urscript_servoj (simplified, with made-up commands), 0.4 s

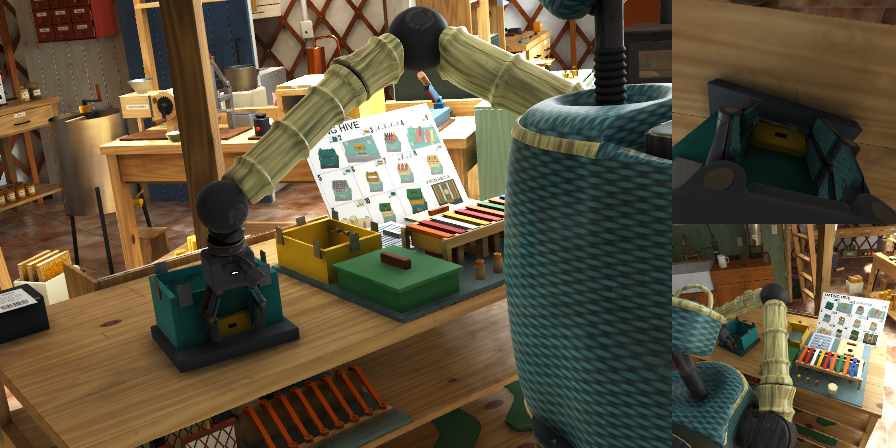R joints 121 -16 65 90 -70 -66 107, 582 361 66, 22 -8 -97, 20 98 -4, 69. Torso joints 597. Base. Camera -738 1053 654, 78 -55 -28, -60 -79 -10
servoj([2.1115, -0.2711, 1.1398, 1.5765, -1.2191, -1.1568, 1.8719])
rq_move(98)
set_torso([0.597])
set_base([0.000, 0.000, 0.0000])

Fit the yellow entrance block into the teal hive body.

servoj([2.0896, -0.2419, 1.1412, 1.5941, -1.2175, -1.1154, 1.8678])
rq_move(114)
set_base([0.000, 0.000, 0.0002])
